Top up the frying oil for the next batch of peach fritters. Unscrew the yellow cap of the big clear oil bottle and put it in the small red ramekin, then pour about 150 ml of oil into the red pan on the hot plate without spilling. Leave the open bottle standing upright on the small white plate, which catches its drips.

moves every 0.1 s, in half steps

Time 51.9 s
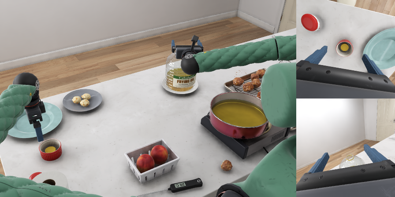C535 R544673613499500600600500501110e664635529 L392717500500600500454500589110e397651372

done
